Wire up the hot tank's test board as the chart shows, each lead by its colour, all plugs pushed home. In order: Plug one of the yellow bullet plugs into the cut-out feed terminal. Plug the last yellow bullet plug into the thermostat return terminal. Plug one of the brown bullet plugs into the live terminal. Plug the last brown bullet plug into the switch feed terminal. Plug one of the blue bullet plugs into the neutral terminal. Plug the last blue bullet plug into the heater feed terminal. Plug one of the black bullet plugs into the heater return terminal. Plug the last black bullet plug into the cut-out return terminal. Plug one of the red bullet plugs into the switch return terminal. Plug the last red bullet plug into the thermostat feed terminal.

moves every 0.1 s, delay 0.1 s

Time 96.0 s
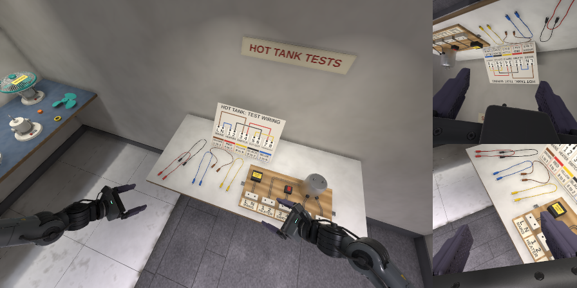C554 R550678304448565555563486577094e615615198 L421687323561559552442489581094e353578260 E520554

hold
B500500498
B501501491
B502502482
B504504473
B505505465
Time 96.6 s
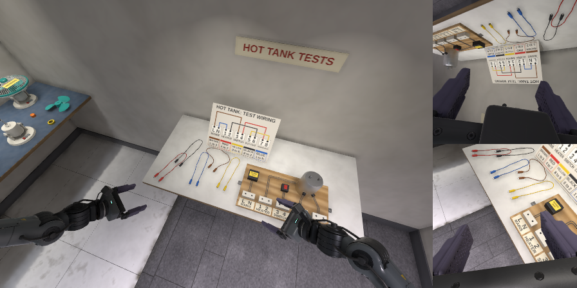C554 R550678304448565555563486577094e615615198 L420687323561560552442489581094e353578260 E520554

B506505458
B506506451
B507507444
B508508438
B509508433
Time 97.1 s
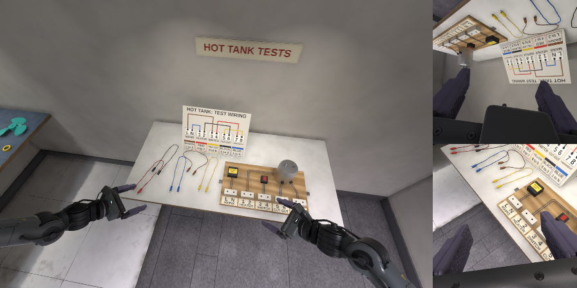C554 R550678304448565555563486577094e615615201 L420687323561560552442489581094e352578256 E520554

B510509428
B510509425
B510509423
B511509421
B511510420
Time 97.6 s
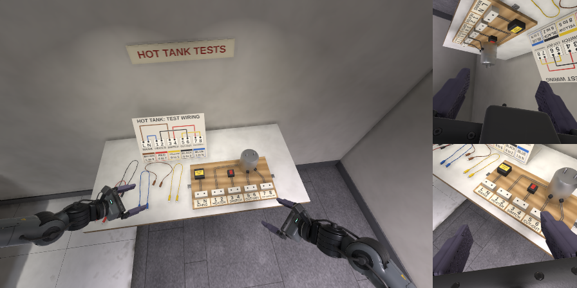C554 R550678304448565555563486577094e615615202 L421687323561559552442489581094e352578255 E520554

B511510421
B510509423
B510509425
B510509428
B509508432
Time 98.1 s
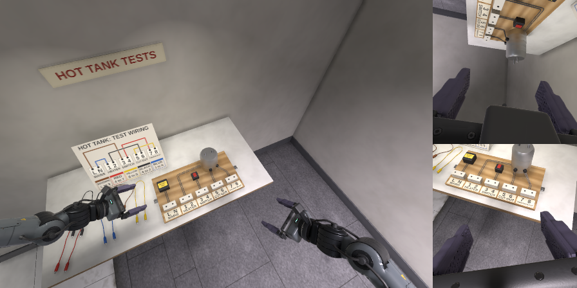C554 R550678304448565555563486577094e615615201 L421687323561559552442490581094e352578255 E520554

B508507437
B507507443
B507507450
B506506457
B505504464
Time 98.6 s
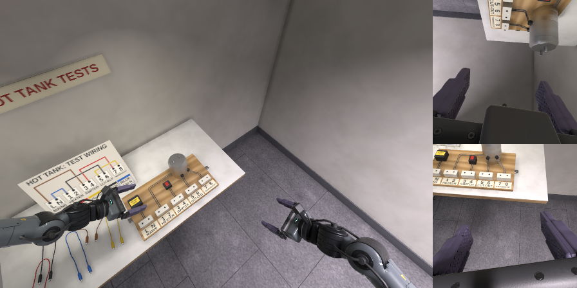C554 R550678304447565555563486577094e615615200 L421687323561560552442489581094e352578257 E520554

B503503472
B502502481
B501501490
hold
hold
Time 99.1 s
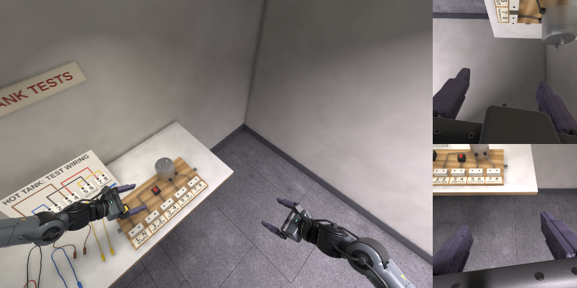C554 R550678304448565555563486577094e615615199 L421687323561560552442489581094e353578259 E520554

hold
hold
E501500
E515503
E543508
E576513
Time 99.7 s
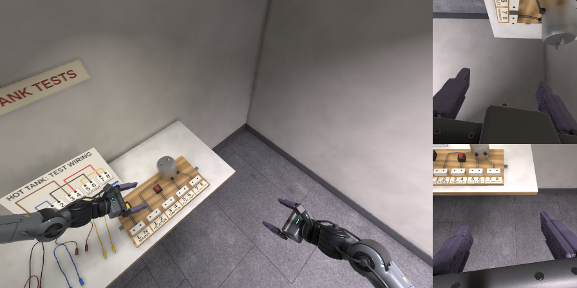C555 R553678303449565557565486574094e613615195 L424687325563559550445489583094e354578265 E522554

E606518
E624522
E628523
E616521
E590516
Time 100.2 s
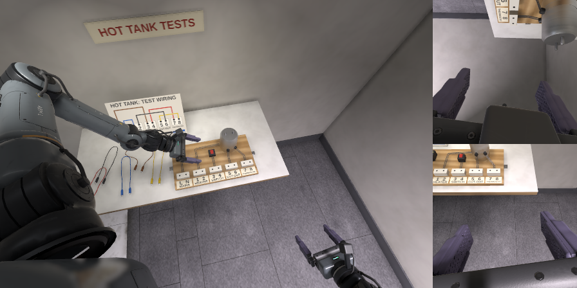C561 R582676262490565575596486525094e572614139 L489685354580559506501489599094e397577343 E557561

E554509
hold
hold
hold
hold
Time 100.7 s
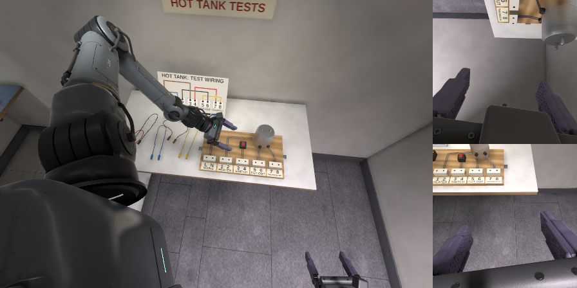C563 R586676242509565575599486500094e545613125 L518684354579559486525489596094e427576366 E571563

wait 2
L496501501495495502496
L493502502490490505492
L490503502487488507500
L488504503486485508488
L485505503483482510500
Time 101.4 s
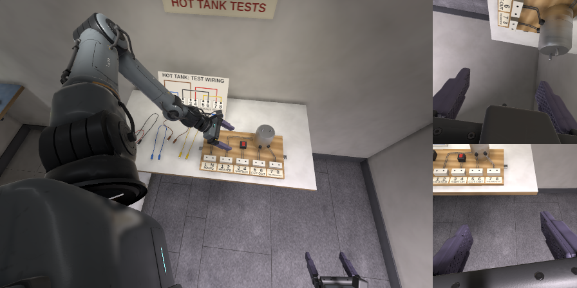C563 R586676241509565575599486500094e545613125 L516685354577563487513504599094e427574366 E571563

L484506503481479511492
L483506504480477511500
L481506504479476512496
L480506504480475512500
L480507504481474511496
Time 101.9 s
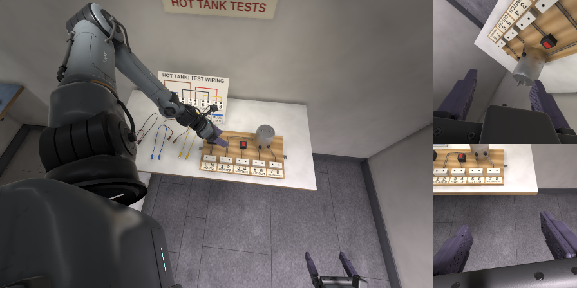C563 R586676241509565575599486500094e545613125 L506688356566574492469537588075e426569366 E571563

L478508504481473511500
L478507504482472511496
L478507504483471510500
L478508505484471509496
L478508505486470508500
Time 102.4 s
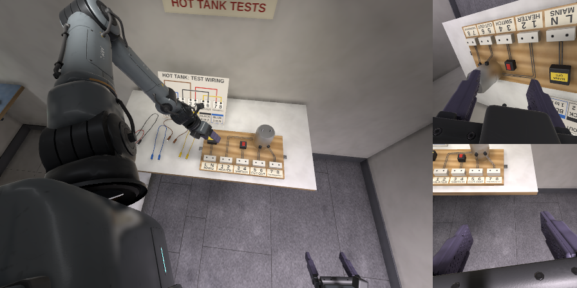C563 R587676241509565575599486500094e545613125 L494692358553584495424550542067e426564366 E571563

L478508505487469508496
L478508504487469507500
L478508505489468506496
L479509505490468505500
L480509505491468505497
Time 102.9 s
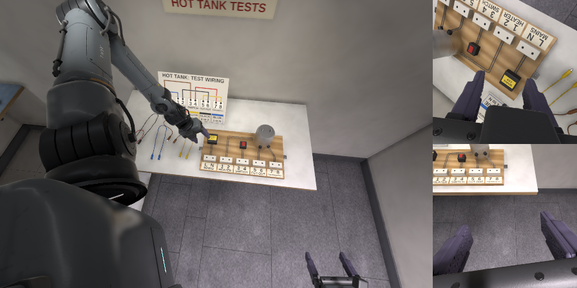C563 R586676242509565575599486500094e545613125 L482697361542591502411541479055e426563366 E571563

L480509504491467505500
L481509504492467504496
L482509504493466504500
L483509503493466505496
L484509503493467505500
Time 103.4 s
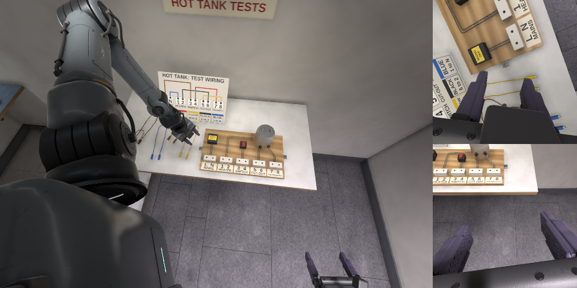C563 R586676241509565575599486500094e545613125 L471702364530595510441527424048e425564366 E571563

L485509503494467505496
L485509502494467506500
L486509502493467507500
L487509502493467507500
L488509500492467507500
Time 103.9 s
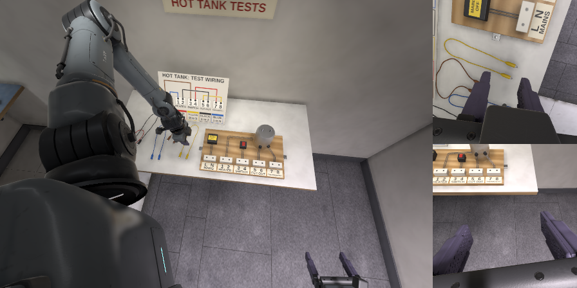C563 R586676241509565575599486500094e545613125 L462707365512599511498511401040e426568366 E571563

L489509499492467507500
L491509499492467507500
L492509499492467507500
L493509499493467506500
L495509498494469505500
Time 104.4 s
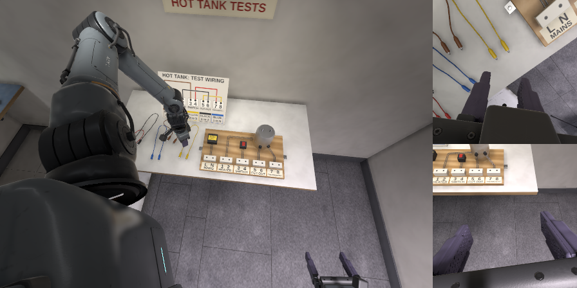C563 R586676241509565575599486500094e545613125 L457712365495600498557501418040e427575366 E571563

L497508498494471504500
L499507499496474502500
L499506499498478501500
L499505499499482501500
L500504499499486501500
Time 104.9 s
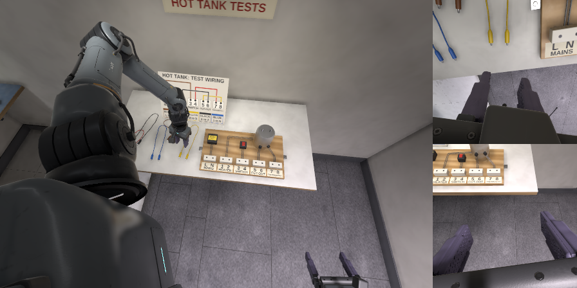C563 R586676242509565575599486500094e545613125 L455716364494599485591500459040e428580365 E571563

L500503500500492500500
hold
L500500500500500500500
hold
L500500500
R500504500e500504500 L500503500e501503501
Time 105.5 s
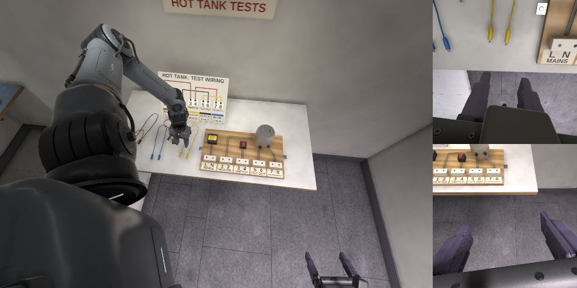C563 R586676242509565575599486500094e545613125 L455718364495599484596500471040e428581365 E571563

R500510500e500510500 L500510500e501509501
R500517500e500517500 L500517500e501516500
R500522500e500521500 L499522500e500522500
R499526500e499523501 L500526500e500526499
R500524500e499522501 L500524500e501524499
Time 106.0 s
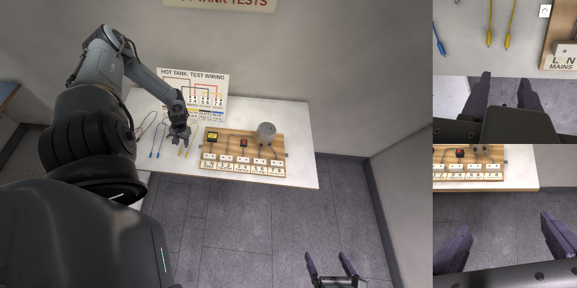C563 R586677242509565575599486500094e545612125 L455719364495599484596500471040e428580365 E571563

R500520500e500520500 L500520500e500520500
R501520500e500520500 L500520500e500520500
R500520500e500520500 L500520500e500521500
R500519500e500519500 L500519500e500520500
R500518500e500518499 L500518500e500518500
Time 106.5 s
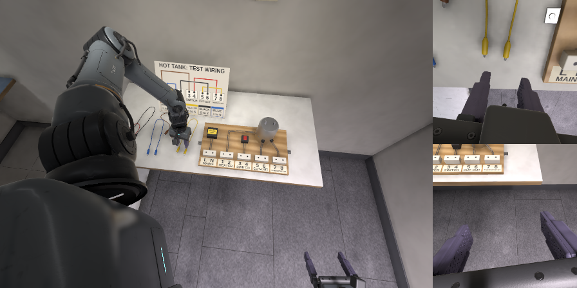C563 R586678242509565575599486500094e545613125 L455719364495599484596500471040e428581365 E571563

R500518500e500518499 L500518500e500518500
R500518500e500519500 L500518500e500519500
R500518500e500519500 L500518500e500518500
R500515500e501518499 L500515500e500515501
R500509500e501513498 L500509500e499509501
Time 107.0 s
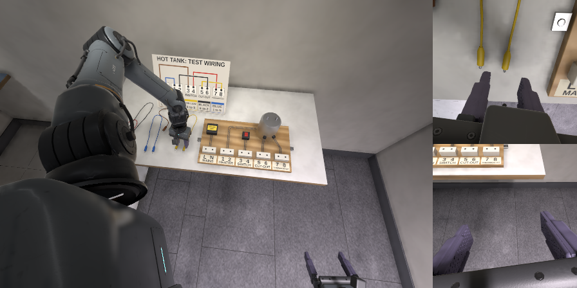C563 R586677242509565575599486500094e545614125 L455719364495599484596500471040e428582365 E571563

hold
hold
hold
hold
hold
L500505501494499502483
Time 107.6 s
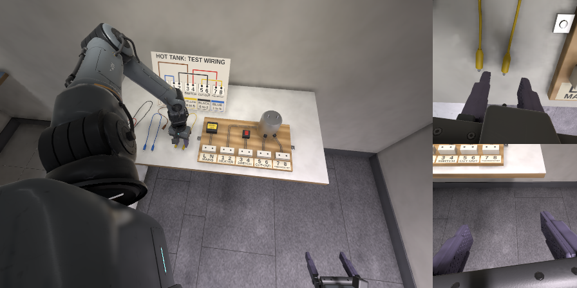C563 R587676242509565575599486500094e545613125 L455717364495599484596500471040e428580365 E571563

L500510503489498503500
L502514503487498504500
L501517502488498504500
L502516500493499502500
L500513500
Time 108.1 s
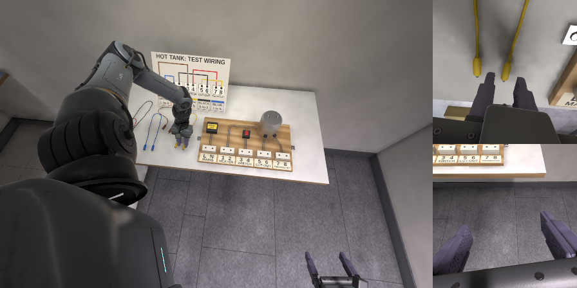C563 R586676242509565575599486500094e545613125 L455722365491594468597500474029e433593363 E571563

L499510500
L500507500
L500504501
hold
hold
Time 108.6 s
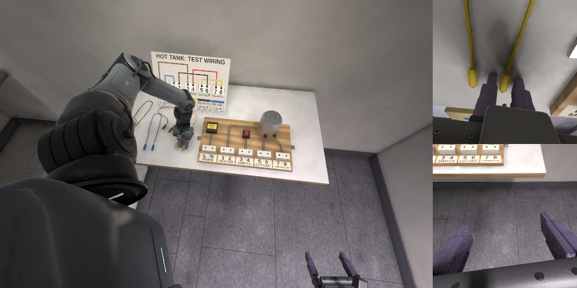C563 R587676242509565575599486500094e545613125 L455728365490593464597500474023e436598361 E571563

L500502500500499500477
hold
hold
hold
L500502500
hold
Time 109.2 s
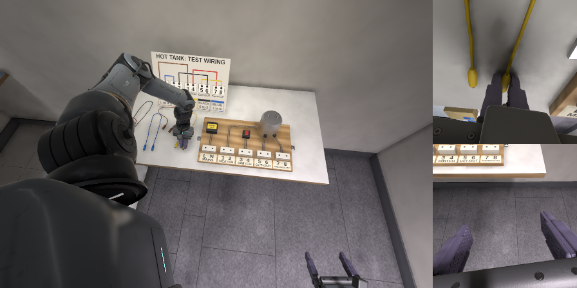C563 R586676242509565575599486500094e545613125 L455728365491593464597500475011e436599361 E571563

hold
hold
L500489500501500500500
L503475499502500500500
L508463500504498500500
L515458498505496500500
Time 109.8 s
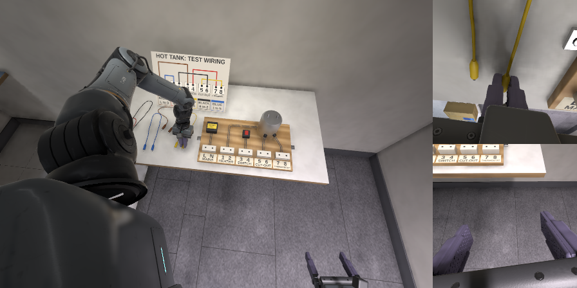C563 R586676241509565575599486500094e545613125 L456723365491593466597500475010e433593363 E571563

L525459495507497498500
L533464493508499497500
L541472491508501496500
L547480491509503495500
L549487490510504494500
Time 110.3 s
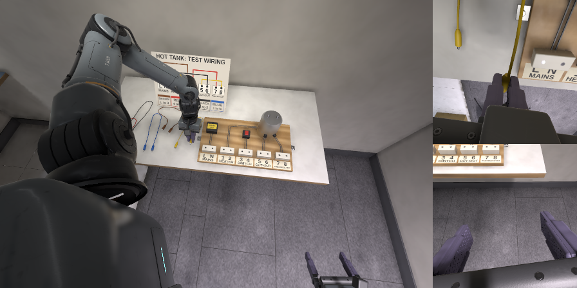C563 R586676242509565575599486500094e545613125 L471702362496598479598499478010e429575366 E571563

L551491490512505493500
L552494491514505492500
L550497492516504491500
L547498493517502491500
L543499494518501493500e518525497
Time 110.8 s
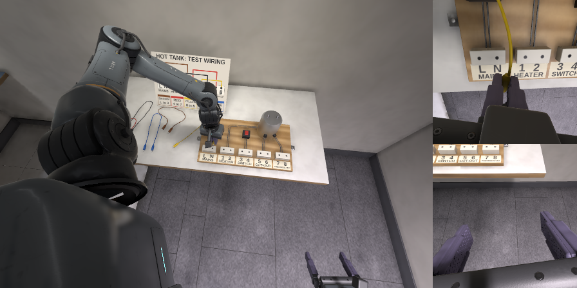C563 R586676242509565575599486500094e545613125 L497697357507600500595493470010e434583366 E571563

L540499495519500494500
L537498496519499494500
L533499497519498494500
L532498498519498494500
L530498497519497495500e519531485
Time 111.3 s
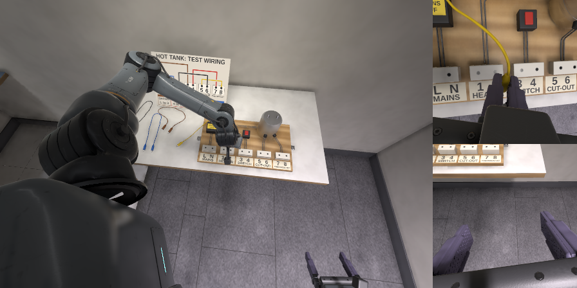C563 R586676242509565575599486500094e545613125 L521696354521590538594492467010e445599362 E571563

L529498498519496496500e519530483
L527498497519496497500e525522486
L526498498519496497500e537511490
L527497499519496496500e546505489
L529497499519495497500e549507485
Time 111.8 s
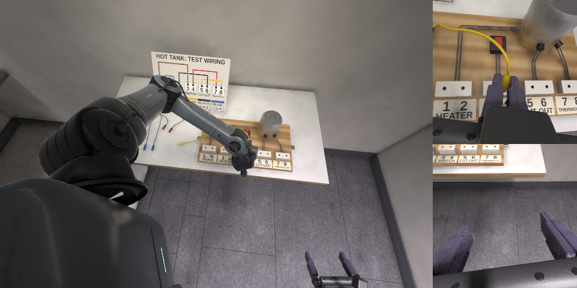C563 R586676242509565575599486500094e545613125 L537695353523569568596496471010e460612355 E571563

L530500498519495498500e549510477
L529504498518496498500
L525510499514497498500
L518516500509497499500
L510519499504499499500
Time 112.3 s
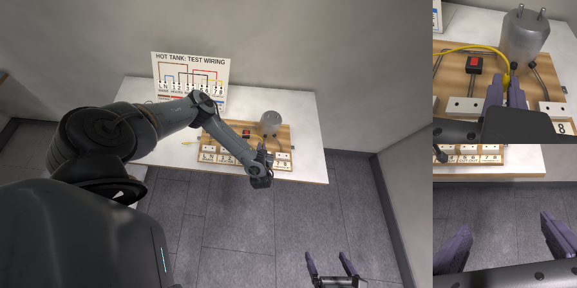C563 R587676242509565575599486500094e545613125 L553697352519541589598500479010e486617342 E571563

L504518499
L501511500
L500504500
hold
hold
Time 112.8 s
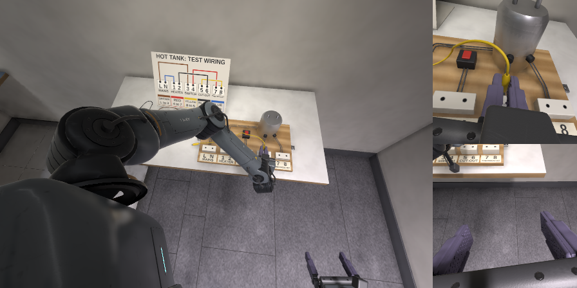C563 R586676242509565575599486500094e545613125 L556704352519537591598500480010e491620335 E571563

hold
L500507500
L500514500
L500517499
L500517500e501508489
L500513500500500500500
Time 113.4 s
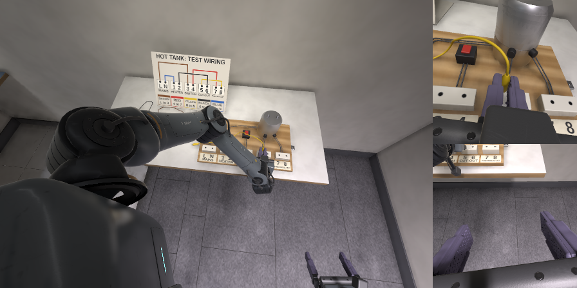C563 R586676242509565575599486500094e545613125 L556709352519537591598500480010e493622332 E571563

L499508500
L500506500
L500506501
L499507499
L498508499
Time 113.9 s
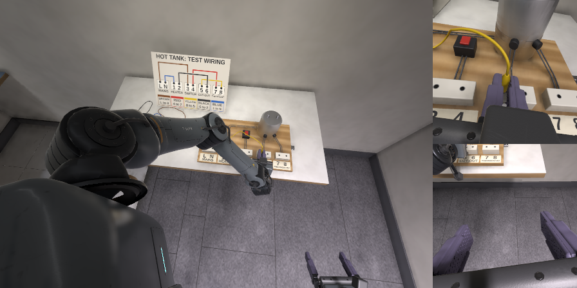C563 R587676242509565575599486500094e545613125 L556714352519537591598500480010e493624328 E571563

L496510498
L495512497
L493513496
L492515495
L492516495
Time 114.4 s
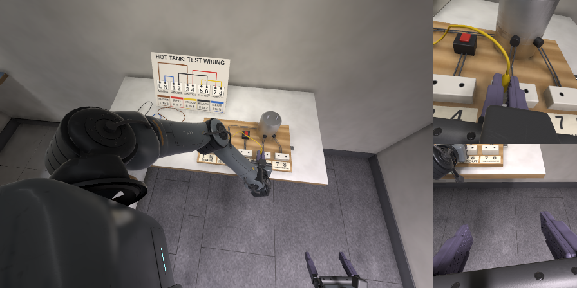C563 R587676242509565575599486500094e545613125 L556716352519534592598499480010e494626324 E571563

L492515495
L494511496
L496507497
L498503499
L499500499
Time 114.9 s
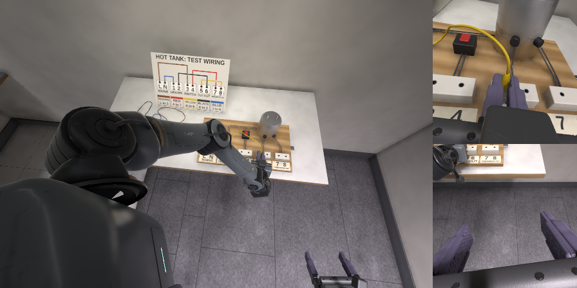C563 R587676242509565575599486500094e545613125 L556716352519534592598499480010e494626324 E571563

L499499499
L499499499
hold
hold
L500500500500500500500
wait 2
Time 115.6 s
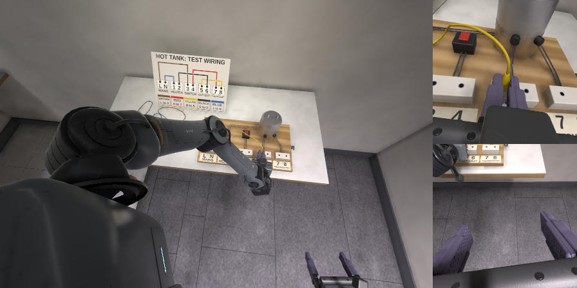C563 R587676242509565575599486500094e545613125 L556716352519537591598499479010e494625326 E571563

hold
L499500500500500500510
L500500500500500500508
hold
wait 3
L498496497
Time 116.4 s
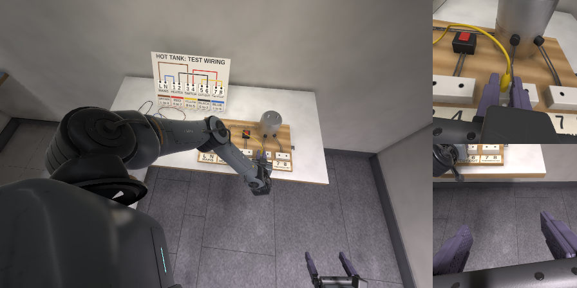C563 R586676242509565575599486500094e545613125 L556716352519537591598499479018e494625326 E571563

L496487489
L494477484498501502500
L491467484494506507500
L486460489491510511500
L480459497489513513500
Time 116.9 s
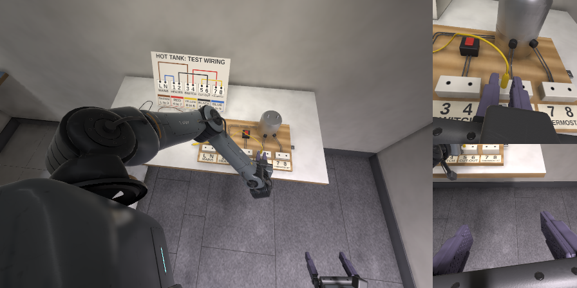C563 R587676241509565575599486500094e545613125 L554706346521542588597503475018e488621336 E571563

L474466504488516515522
L466475513488517516500
L461485519489517516500
L458491523490517516500e441477520
L456495524490517516500e450472516
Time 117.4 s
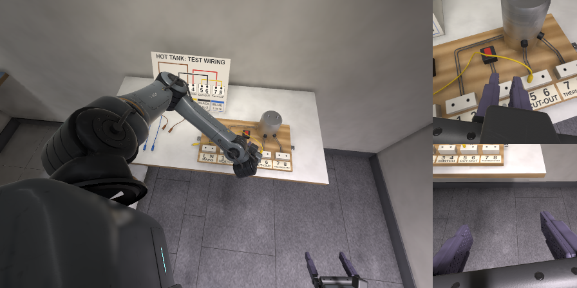C563 R586676242509565575599486500094e545613125 L538690350529567568582520446021e458609357 E571563

L455498524490516517500e462467515
L453501522490515518500
L451504518490514519500
L450507514490513520500
L449511509489512520500
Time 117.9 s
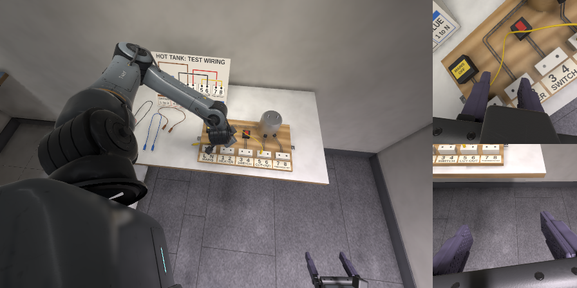C563 R586676242509565575599486500094e545613125 L512688362520587545552530420040e438590365 E571563

L449515505488511519500
L451520503486510519500
L454525502485509519500
L458531503485509518500
L463535504485508517500
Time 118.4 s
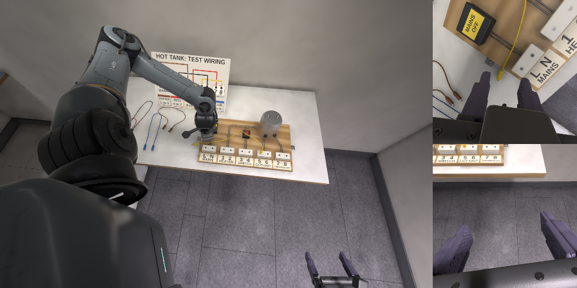C563 R586676242509565575599486500094e545613125 L484698365493598521523522405040e433583366 E571563

L471534504487506514500
L479531504489505511500
L485527503492504508500
L491520502495503505500
L495510501
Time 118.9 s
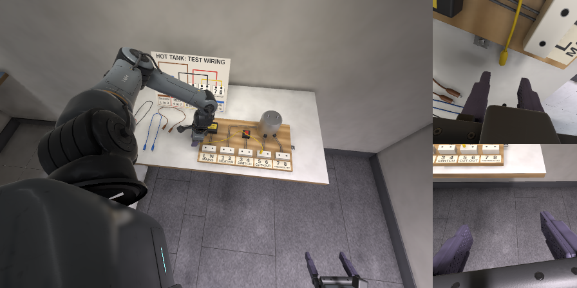C563 R586676242509565575599486500094e545613125 L470715367471596501508503400040e439596363 E571563

hold
L500500500500500500500
L501500500
hold
hold
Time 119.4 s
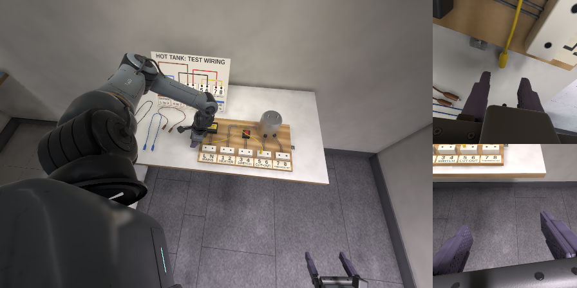C563 R586676242509565575599486500094e545613125 L468718367468595498506500400040e441599362 E571563

hold
L503503502500500495483
L506507504501500491500
L506510505501501489500
L507512504500501489500
L505512502
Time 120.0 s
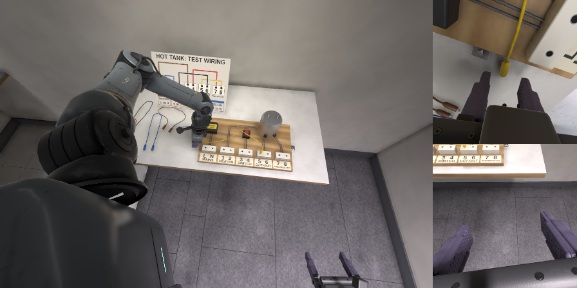C563 R586676242509565575599486500094e545613125 L470721369479598499506500400040e437597363 E571563

L501511501501500498500
L501510500
L500508500500500500500
L500504500
hold
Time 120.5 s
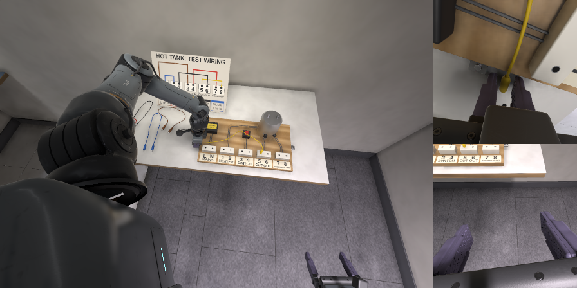C563 R586676242509565575599486500094e545613125 L472727369485599499505500400023e437599361 E571563

L499500500500500500477
hold
hold
hold
hold
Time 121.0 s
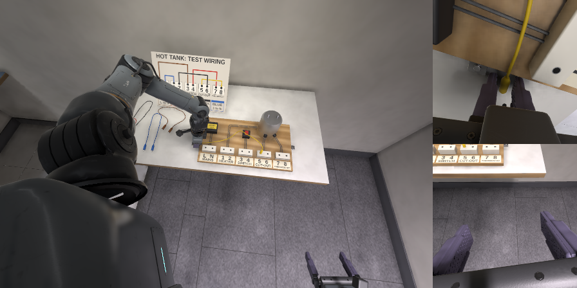C563 R586676242509565575599486500094e545613125 L471727369485599499505500400023e437599361 E571563

hold
hold
hold
L504487500501500499500
L510473500502499497500
L519463501504497493500
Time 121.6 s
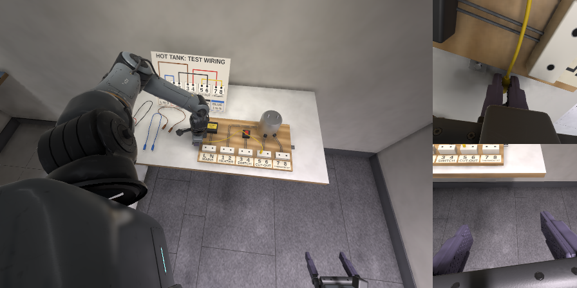C563 R586676241509565575599486500094e545613125 L473723369486599501506501400011e437598362 E571563

L529458501506496488500
L542458501509494484500
L553462501510492481500
L560470499510492479500
L563476497510491478500
